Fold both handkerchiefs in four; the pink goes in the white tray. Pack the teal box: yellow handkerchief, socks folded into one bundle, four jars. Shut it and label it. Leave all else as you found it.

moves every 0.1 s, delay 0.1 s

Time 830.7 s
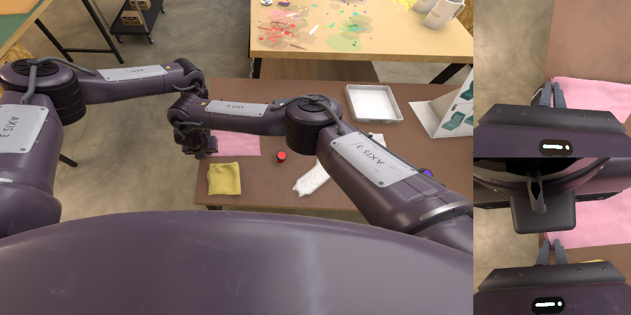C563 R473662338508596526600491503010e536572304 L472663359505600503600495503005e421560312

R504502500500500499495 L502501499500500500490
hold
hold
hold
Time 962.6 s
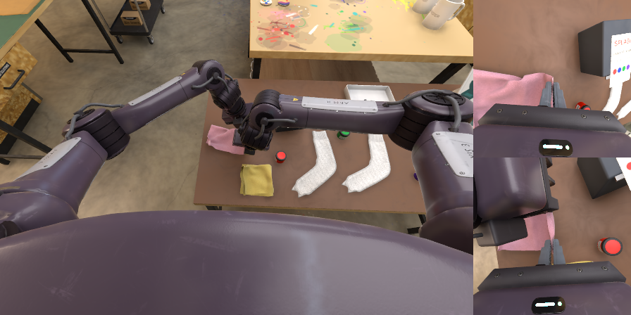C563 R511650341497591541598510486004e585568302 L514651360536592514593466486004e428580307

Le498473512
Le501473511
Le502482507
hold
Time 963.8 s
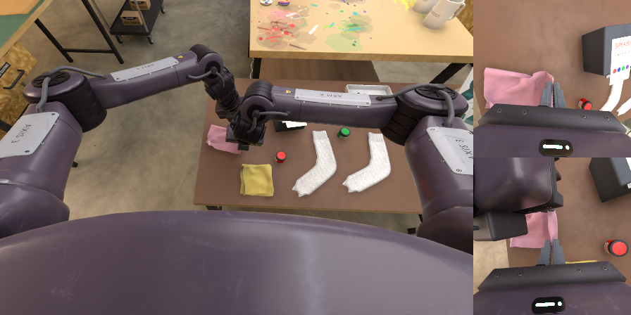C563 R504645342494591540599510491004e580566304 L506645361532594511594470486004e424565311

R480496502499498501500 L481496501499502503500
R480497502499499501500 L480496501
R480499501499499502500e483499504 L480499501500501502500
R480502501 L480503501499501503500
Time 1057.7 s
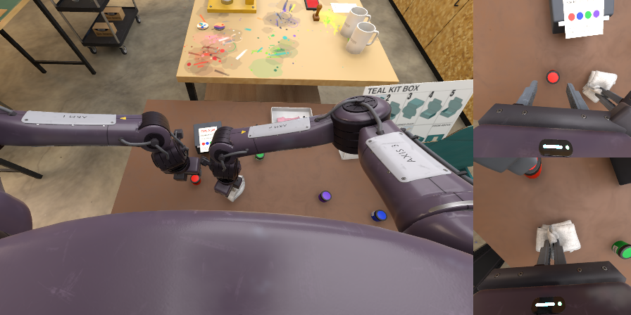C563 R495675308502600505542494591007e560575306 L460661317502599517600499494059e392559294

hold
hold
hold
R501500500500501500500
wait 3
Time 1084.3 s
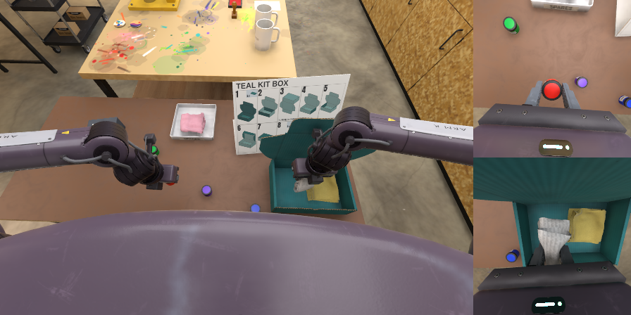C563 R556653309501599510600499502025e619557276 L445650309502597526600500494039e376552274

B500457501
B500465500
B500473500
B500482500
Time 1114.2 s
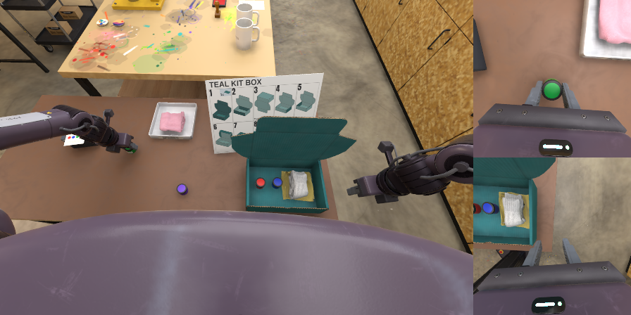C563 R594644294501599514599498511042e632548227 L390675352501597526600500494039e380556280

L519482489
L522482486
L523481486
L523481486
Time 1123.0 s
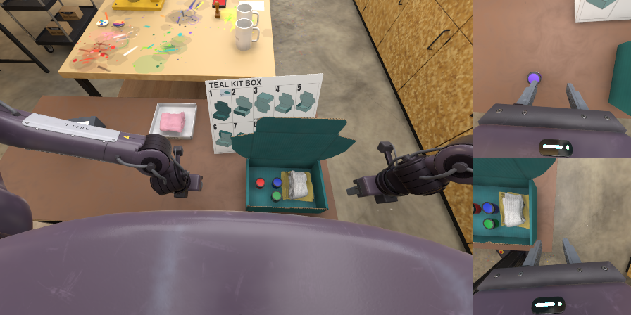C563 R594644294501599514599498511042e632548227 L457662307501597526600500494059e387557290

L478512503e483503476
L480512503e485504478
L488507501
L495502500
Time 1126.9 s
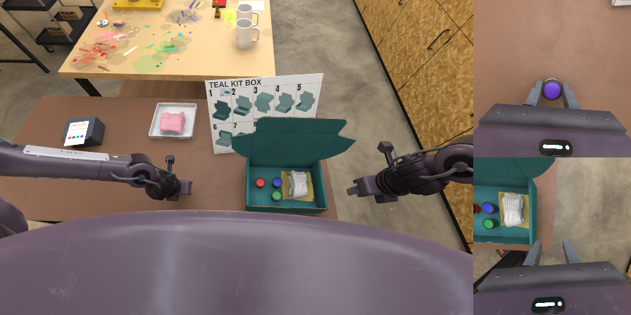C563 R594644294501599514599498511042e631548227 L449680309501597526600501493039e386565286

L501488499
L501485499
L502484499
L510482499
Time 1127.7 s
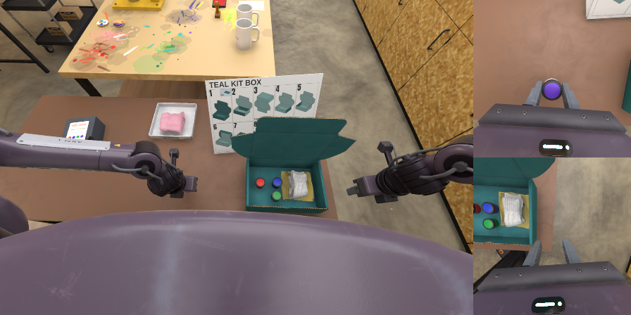C563 R594644294501599514599498511042e631548227 L458666308501597526600500493039e389562291

L524480496
L531486496
L538492496
L542495495
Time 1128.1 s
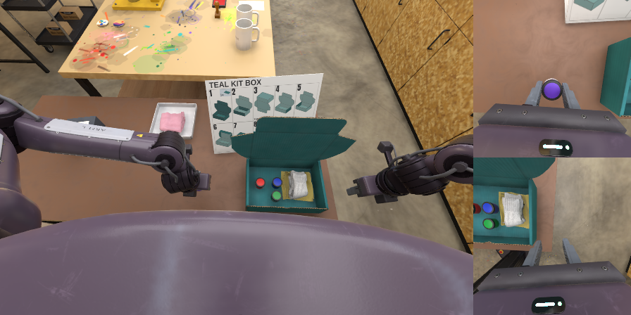C563 R594644294501599514599498511042e631548227 L472660307501597526600500493039e402565302

L543495495e550507528
L542494495e555494528
L541494496e559482526
L541494495e561476521
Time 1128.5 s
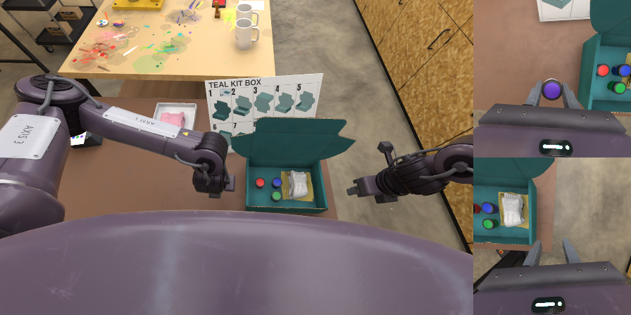C563 R594644294501599514599498511042e631548227 L491658305501597526600501493039e426564313

L540495495e559475514
L535499496e547487506
L531504497e535501500
L528506497
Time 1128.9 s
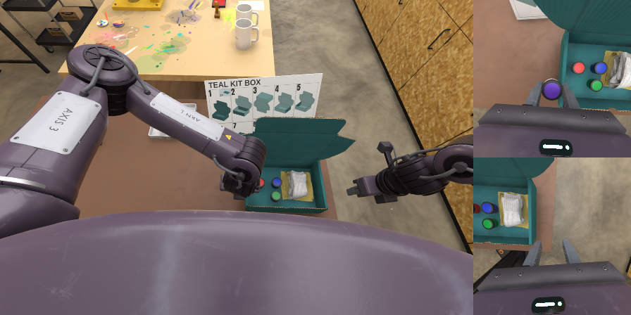C563 R594644294501599514599498511042e630548227 L507658303501597526600501494039e447558316

L528506497
L529506497
L527507497
L518512498
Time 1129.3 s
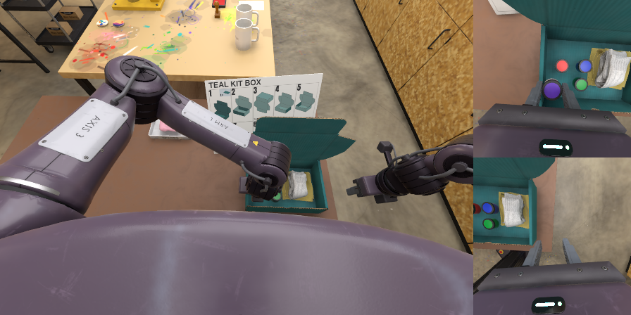C563 R594644294501599514599498511042e631548227 L519661302501597526600501494039e459562314

L508517498
L503520500
L502520500e502516495
L501517499
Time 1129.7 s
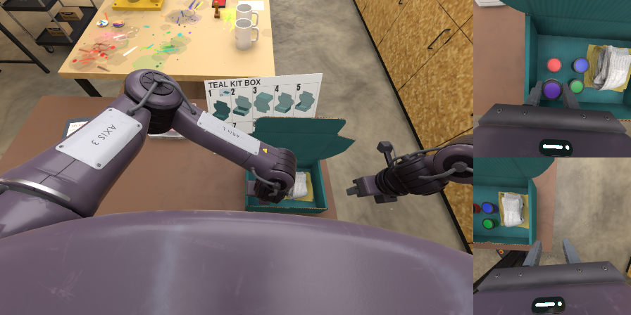C563 R593644294501599514599498511042e631548227 L522670302501597526600501493039e462568312

L500515499
L500514499
L499514499
L499510499
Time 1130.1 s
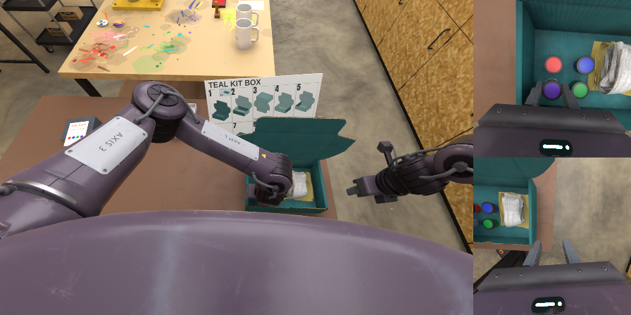C563 R593644294501599514599498511042e631548227 L523676302501597526600501494039e462572310

L498505499
L498503499
L499502499
L499501499
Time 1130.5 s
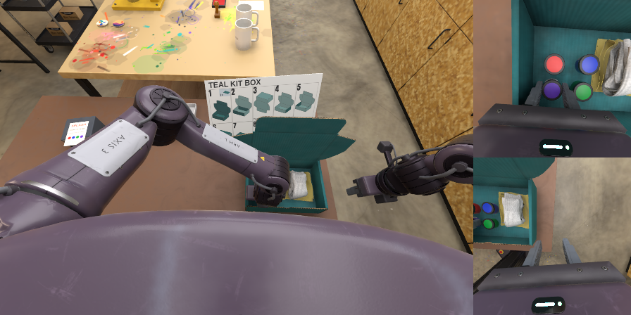C563 R593644294501599514599498511042e631548227 L523678302501597526600500494039e463573310

hold
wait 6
L499499499500500500510
L499499499500500500508
hold
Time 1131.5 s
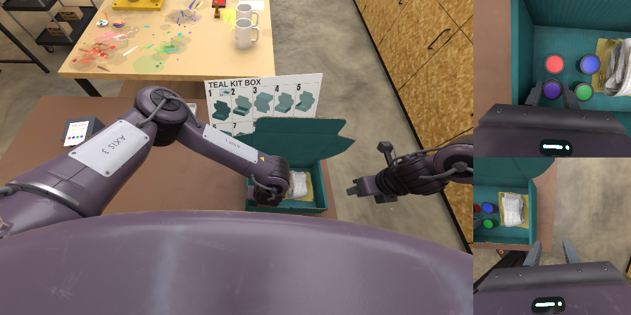C563 R593644294501599514599498511042e631548227 L522679302501597526600501494040e463573310

hold
hold
hold
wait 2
L498495499
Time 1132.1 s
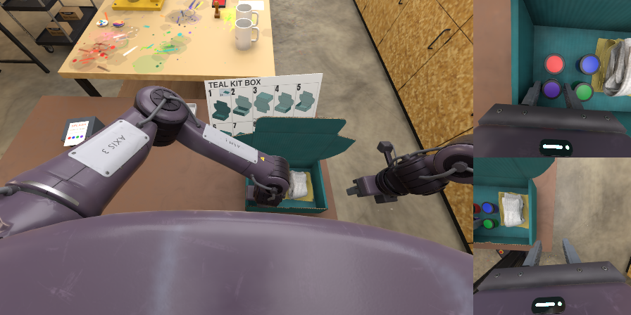C563 R593644294501599514599498511042e631548227 L522679302501597526600501494047e463573310

L498490498
L499488498
L499488498
L499488498
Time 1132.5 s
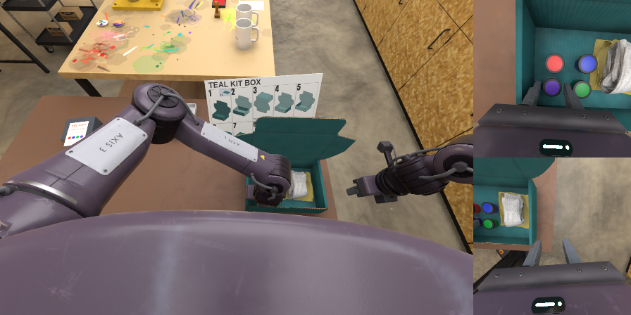C563 R593644294501599514599498511042e631548227 L522675302501597526600500494047e462571311

L499487498500500500497
L498483497501500500500
L497479496502500500500
L497478495503500500500
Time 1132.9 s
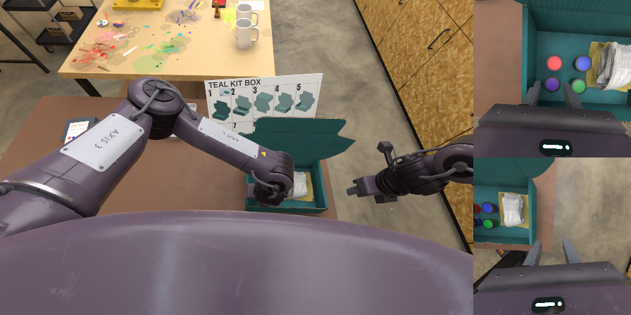C563 R593644294501599514599498511042e631548227 L522668301501596527600500493047e461568312

L497478495503500500495e506484503
L497477496502500500500e509475504
L496479496502500500500e509474503
L497487497e506484501
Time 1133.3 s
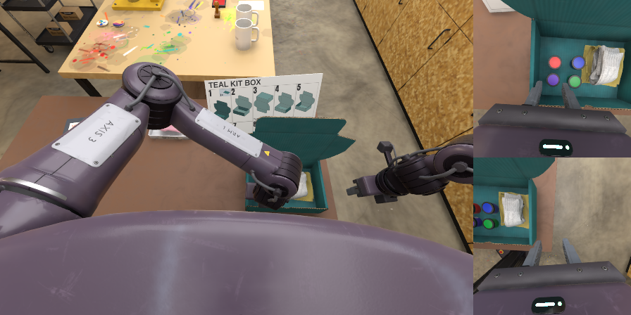C563 R594644294501599514599498511042e631548227 L521658300502595530600500493040e464559314

hold
L499499499
hold
R499498499500499500497 L498498499500501500500
R500494500501493502500 L494492501499507499500
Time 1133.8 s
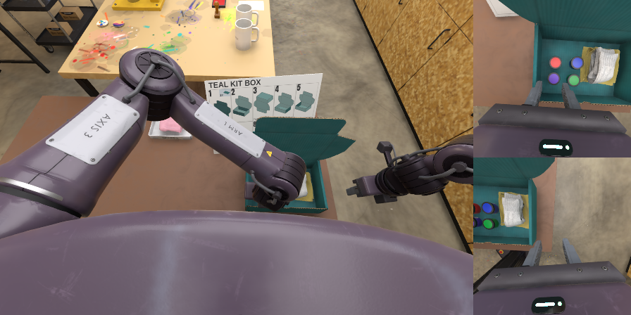C563 R593644294501599514599498511042e631548227 L521656299502595531600500493040e464558314

R500490502501487503500 L489486503498513499497
R500488504501484504500 L487483503498515499500
R500488504501484504500 L486483503498515498500
R501488504502485504500 L487483504498516498500
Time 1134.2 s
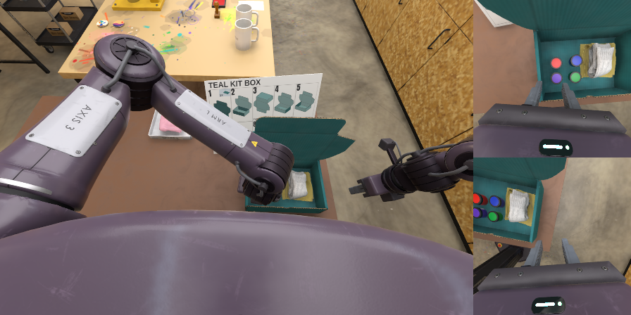C563 R594640296493599515595502530039e630548223 L516650300509596527597499475040e452551317

R500488504502484504497 L487482504498516499500
R501487503501484504500 L487482503498516499500
R501488503501485504500 L487483503498515498497
R500488504502485505500 L487483503498515498500
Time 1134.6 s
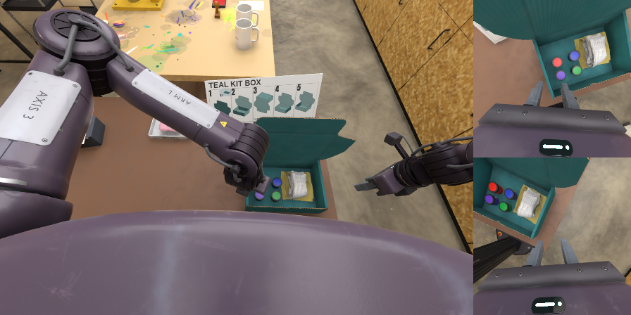C563 R595635298483598514585507552036e630548221 L511643302517596522588496452034e437544317

R500488504502484504497 L487483503498516498500
R500490505502485504500 L489485505500516497500
R499492507503487504500 L490488506503515496500
R499493507504487504500 L491490507504515496500
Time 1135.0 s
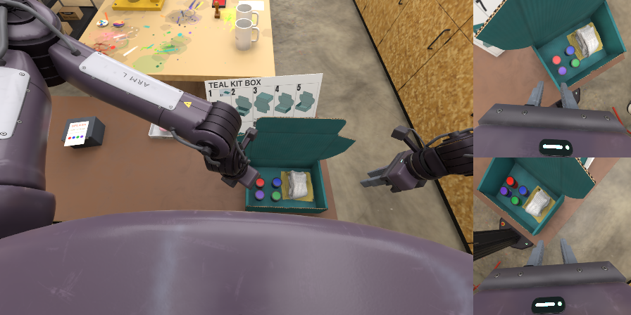C563 R595631300474596512570510570033e630548222 L506636305525596516574492433034e423539314

R500493507504487504500 L491490507503515496497e472492489
R500493507504488504500 L490489507503515496500
R499492507504488504497 L490489507503515495500
R499492507504487504500 L491489507504515495500
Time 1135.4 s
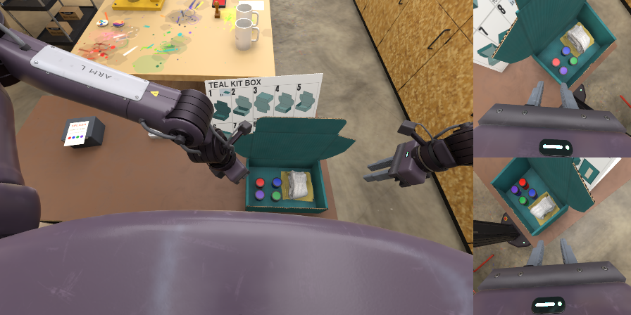C563 R596628304465593512555510583033e630547224 L503632308534593514556492418034e410536308

R499493508504487504500 L491490507504515496500
R500493508504487504500 L491490508503515496500
R500493508504487504496 L491489508503515495497
R499492507503488505500 L490489507503515495500
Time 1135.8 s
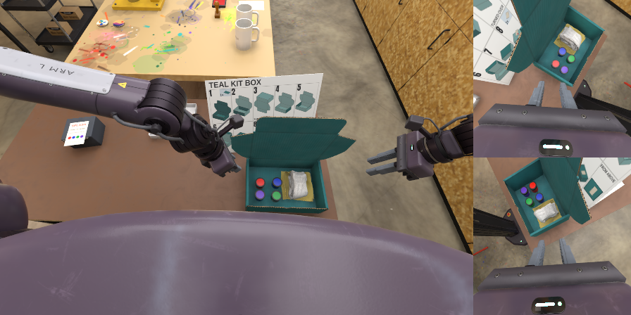C563 R596625308457590510536507593028e631547229 L499627312543590510535493407028e399535301

R499492507503488504500 L490490507504515496500
R499493507504487504500 L491490507504515496500
R499493507504487504500 L491490507503515495500
R500492508504488504500 L490489507503515496500e490495489
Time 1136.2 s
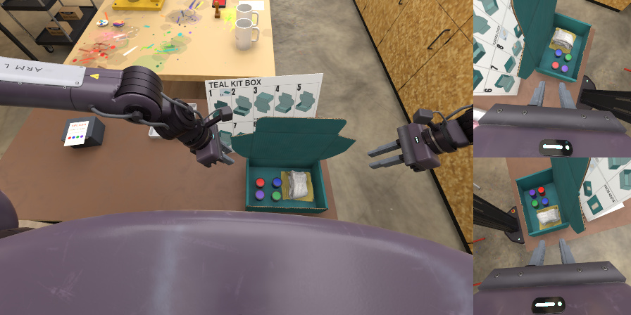C563 R596622311450586505517504598028e632547235 L496623315550586504513497401028e392535295

R500493509504488504496 L491490509503514496497e495494493
R500496514 L495494514502508497500
R500498520501498501495 L499498520500503499496
R500499524 L501500523
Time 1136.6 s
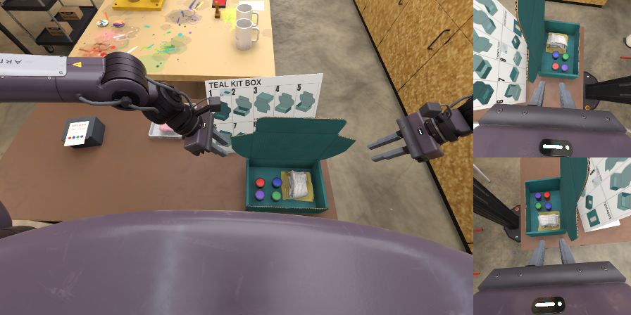C563 R597620317445584502504500600028e632547244 L493620321555584498496500400028e391533294

R500499524 L500500524
R500499523500500499500e496497527 L500500523
R500499521e494495526 L500499521501499500500
R500498512 L500499513
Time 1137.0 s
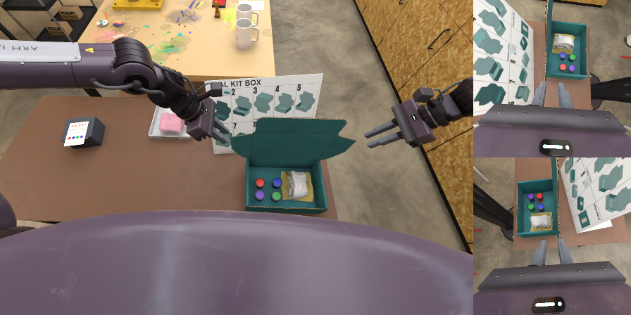C563 R597620328445584502503500600023e629546254 L494620331555584497496500400024e395533297

R499499503
hold
hold
hold
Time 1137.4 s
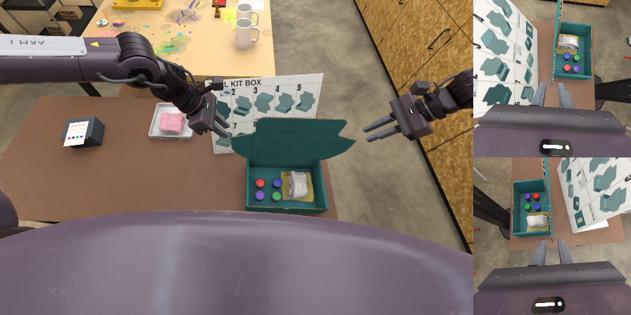C563 R597620330446584502504500600023e629546255 L494620334555584498497500400024e395533297

R499499499
hold
R498499499 L498500499
hold
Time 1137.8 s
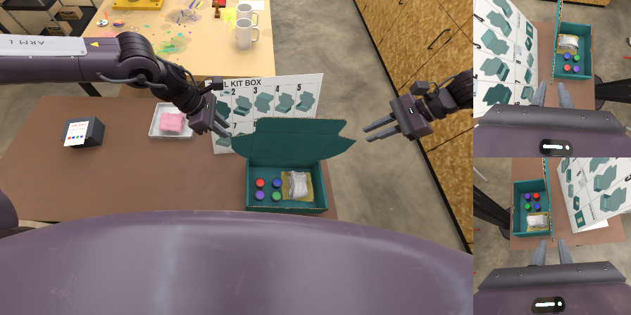C563 R597620330446584502504500600023e629546255 L494620334555584498497500400024e395533297

hold
hold
R499499499
R496504499500500500497 L502504499500500500497
R490512499 L508513499
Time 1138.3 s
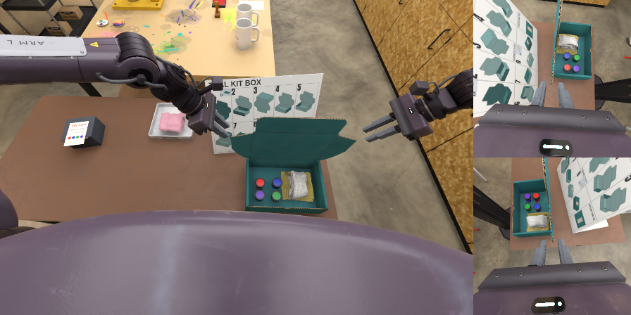C563 R597620330446584502504500600023e629546255 L494620334555584498497500400024e396533298

R486519499 L512520499
R485521500 L513521499
R487517500500500500497 L511517498500500500496
R490511499 L507511499
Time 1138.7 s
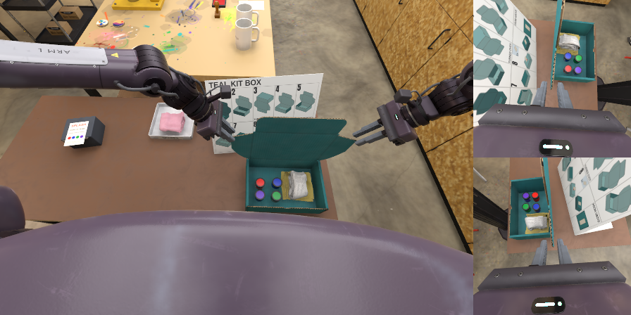C563 R592629330445584501504501600017e629548256 L499628334554584498496500400017e401538303

R492507498501500500496 L504508498501500500496
R494506498 L503507499
R495506499500500500497 L504507499500500499497
R494507500 L504507499
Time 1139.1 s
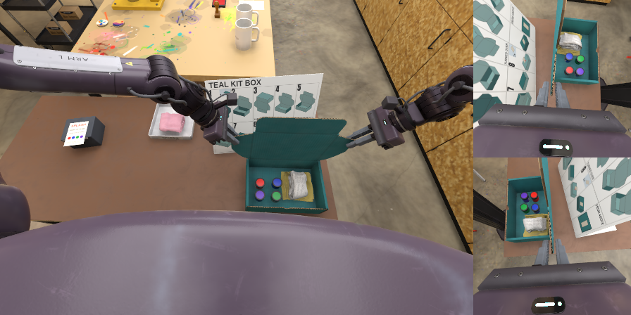C563 R589632330445584502503500600010e629549257 L502632334554584498496500400010e403540305

R495506500 L503506499500500500500
R497502499
hold
hold
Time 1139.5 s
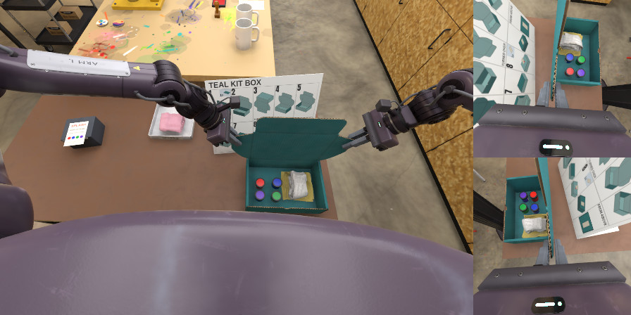C563 R587635330445584501503500600010e628550257 L503635333554584498496500400010e404541305

hold
hold
L499499499
hold
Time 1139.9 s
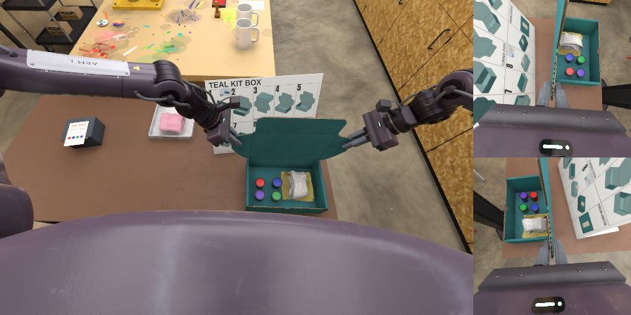C563 R588635330445584502503500600010e628550257 L503634333554584498496500400010e404541305

hold
L499499496500493500500
L499499494500487500500e495501497
L499499493500484500500e495501497
L500499493500484500500
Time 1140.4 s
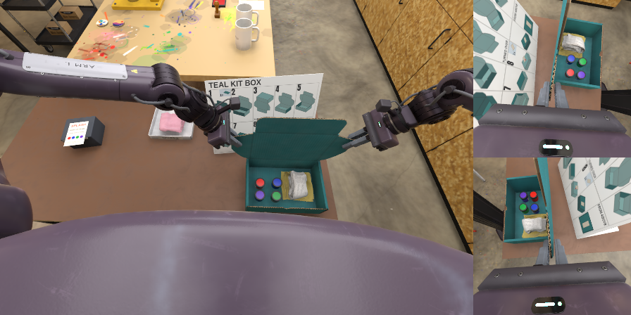C563 R587634330445584502503500600010e629550257 L503634332554584505509500400010e402541304

L500499493500484500500
L501499494500484500500
L501499494501484499500
L502500493501484499500
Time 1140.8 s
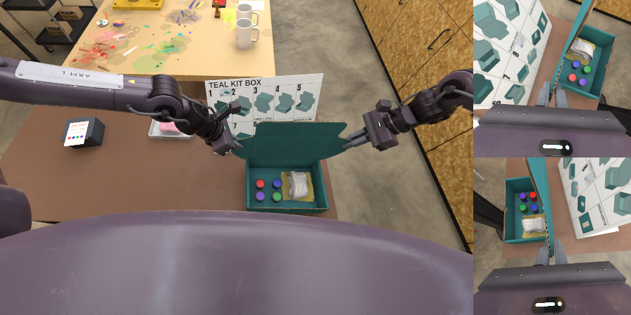C563 R588635330445584502503500600010e629550258 L504634330551584518533500406011e401543303

L502500493500484500500
L502500494500484500500
L503499495500484500500
L503499495500484500500
